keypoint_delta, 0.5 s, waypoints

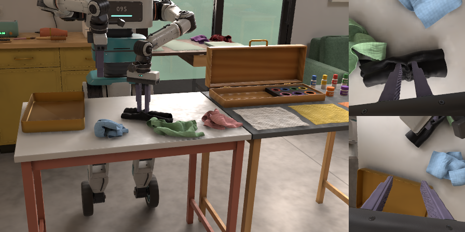R -289 392 1575, -7 97 25, 24 26 -93, 65. L -115 566 1607, 0 100 0, -94 0 33, 24. Base. Camera 618, 1 35 94, 100 -3 0

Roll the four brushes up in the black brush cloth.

R500500500 L503462504496501504505501495 B500500500
